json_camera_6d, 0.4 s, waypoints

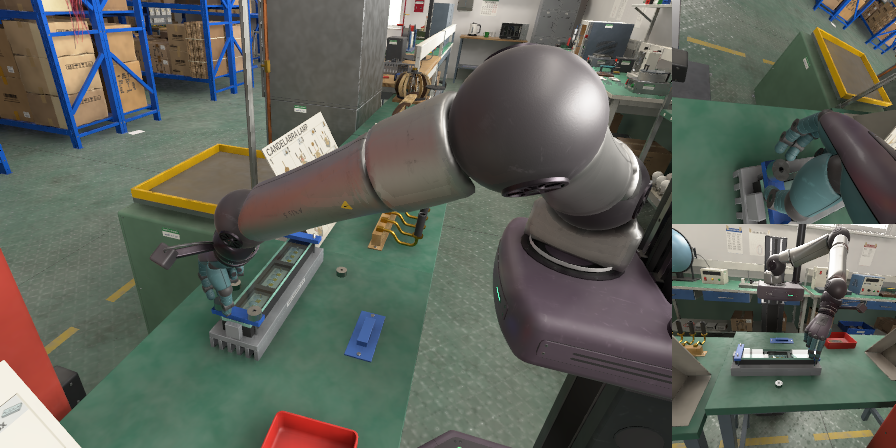R -199 131 691, -2 87 48, -57 -41 71, 38, tips 15 20 124, 24 73 125, 6 73 126, -10 40 66, -22 39 60. Base. Camera 1376, 4 -87 -49
{"arm": {"position": [-0.199, 0.131, 0.691], "rotation": [-0.823, 0.258, -0.506, -0.568, -0.411, 0.713], "gripper": 0.038, "thumb": [0.015, 0.020, 0.124], "index": [0.024, 0.073, 0.125], "middle": [0.006, 0.073, 0.126], "ring": [-0.010, 0.040, 0.066], "little": [-0.022, 0.039, 0.060]}, "base": [0.000, 0.000, 0.000]}

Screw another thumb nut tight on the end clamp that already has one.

{"arm": {"position": [-0.199, 0.130, 0.689], "rotation": [-0.765, 0.291, -0.575, -0.643, -0.400, 0.653], "gripper": 0.038, "thumb": [0.015, 0.021, 0.124], "index": [0.024, 0.073, 0.125], "middle": [0.006, 0.074, 0.125], "ring": [-0.010, 0.040, 0.066], "little": [-0.021, 0.039, 0.060]}, "base": [0.000, 0.000, 0.001]}
